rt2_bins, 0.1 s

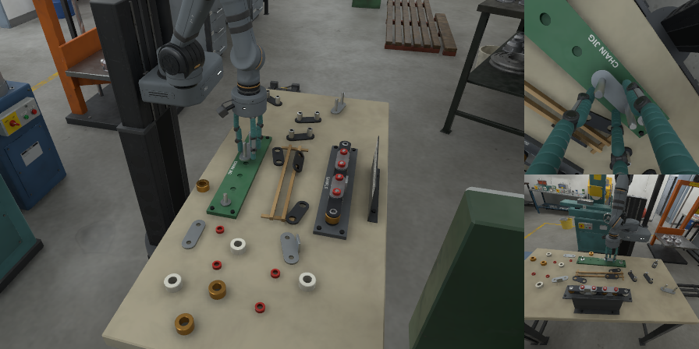R 357 -178 898, 0 0 -100, -100 1 0, 52. Base. Camera 652 -1127 1581, -21 76 -62, 97 26 -1

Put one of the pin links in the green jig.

0 128 128 128 128 128 128 167 128 128 128
